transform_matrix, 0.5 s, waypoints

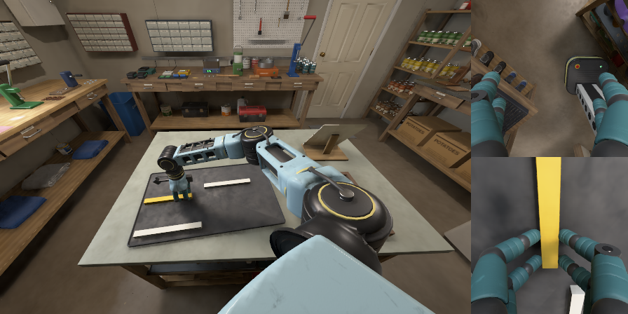R 543 -201 28, 0 0 -100, 78 -62 0, 19, tips 19 -18 131, 19 18 131, -19 18 131, -19 -17 131. L 393 412 303, 0 0 -100, 0 -100 0, 112, tips 19 66 131, 19 -66 131, -19 -66 131, -19 66 131. Base. Head -47 42. Camera 111 -60 612, 50 -55 -67, -73 -68 0
right matrix: 0.624 0.782 -0.001 0.543 0.782 -0.624 0.001 -0.201 0.000 -0.001 -1.000 0.028; gripper: 0.019; thumb: 0.019 -0.018 0.131; index: 0.019 0.018 0.131; middle: -0.019 0.018 0.131; ring: -0.019 -0.017 0.131
left matrix: 1.000 0.000 -0.002 0.393 0.000 -1.000 -0.001 0.412 -0.002 0.001 -1.000 0.303; gripper: 0.112; thumb: 0.019 0.066 0.131; index: 0.019 -0.066 0.131; middle: -0.019 -0.066 0.131; ring: -0.019 0.066 0.131
base: 0.000 0.000 0.000
head: -0.825 0.733

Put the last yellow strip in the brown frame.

right matrix: 0.631 0.775 0.000 0.543 0.775 -0.631 0.000 -0.202 0.000 0.000 -1.000 0.068; gripper: 0.002; thumb: 0.019 -0.005 0.126; index: 0.019 -0.001 0.123; middle: -0.019 -0.001 0.123; ring: -0.019 0.003 0.122
left matrix: 1.000 0.000 -0.001 0.393 0.000 -1.000 -0.001 0.412 -0.001 0.001 -1.000 0.303
